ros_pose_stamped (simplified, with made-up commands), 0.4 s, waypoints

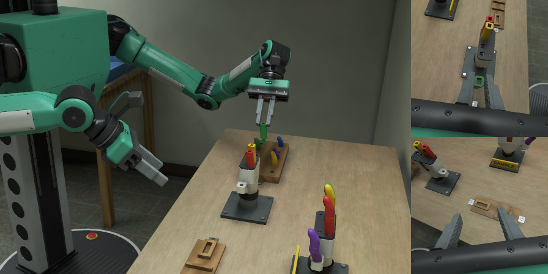R 662 -281 1007, 50 49 -71, 70 -71 0, 58. L 712 133 991, 17 -66 -74, -97 -25 0, 17. Base. Camera 1161 -931 1431, -47 79 -39, 86 51 1
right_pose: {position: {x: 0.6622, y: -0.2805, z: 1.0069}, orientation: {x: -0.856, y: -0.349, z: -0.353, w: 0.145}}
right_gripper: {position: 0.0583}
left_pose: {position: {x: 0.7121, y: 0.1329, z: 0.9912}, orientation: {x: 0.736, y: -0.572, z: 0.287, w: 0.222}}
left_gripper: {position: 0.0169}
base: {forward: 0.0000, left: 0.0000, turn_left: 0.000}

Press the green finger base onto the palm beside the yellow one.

right_pose: {position: {x: 0.6625, y: -0.2810, z: 1.0066}, orientation: {x: -0.856, y: -0.349, z: -0.353, w: 0.145}}
left_pose: {position: {x: 0.7195, y: 0.0719, z: 1.0015}, orientation: {x: 0.735, y: -0.571, z: 0.289, w: 0.222}}
left_gripper: {position: 0.0000}
base: {forward: 0.0000, left: -0.0001, turn_left: 0.000}
